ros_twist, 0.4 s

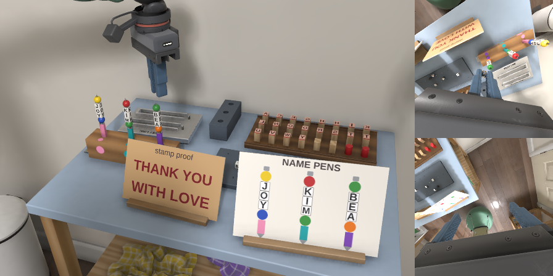R 717 -256 328, 0 0 -100, 0 -100 0, 110. L 737 301 193, 0 0 -100, 45 89 0, 12. Camera 154 -184 553, 71 46 -54, 52 -85 -3

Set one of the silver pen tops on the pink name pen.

right_twist: {linear: {x: 0.001, y: 0.003, z: 0.000}, angular: {x: 0.00, y: 0.00, z: 0.00}}
right_gripper: {position: 0.110}
left_twist: {linear: {x: -0.020, y: 0.121, z: 0.000}, angular: {x: -0.02, y: 0.00, z: 0.72}}
left_gripper: {position: 0.000}
